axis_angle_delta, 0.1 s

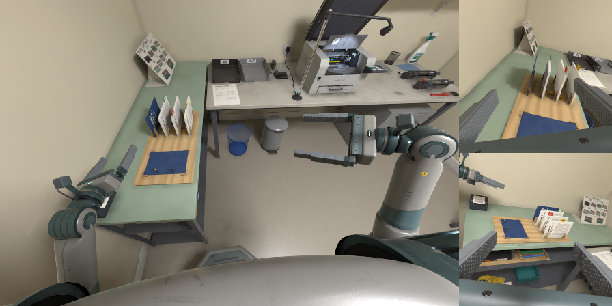R 429 -280 381, 52 80 -30, 86 -49 17, 128. L 533 352 254, 98 -3 -22, 4 -94 33, 128. Base. Head -8 53. Camera 124 -11 738, 60 -8 -80, -14 -99 0

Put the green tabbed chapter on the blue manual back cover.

right position: 0.1 0.1 0.0; rotation: -0.24 0.72 0.65 0.1
left position: 0.1 0.1 -0.1; rotation: -0.97 0.06 0.25 0.1
base: 1.3 -3.1 3.6
